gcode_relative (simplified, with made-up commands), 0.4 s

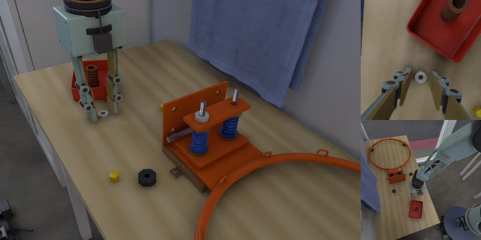R 431 579 28, 0 0 -100, 1 100 0, 41. Camera 1007 358 465, -61 50 -62, 60 80 5

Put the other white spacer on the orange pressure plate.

G91 G1 X-0.6 Y-0.4 Z0.0 A0.0 B0.0 C0.0 S19.1
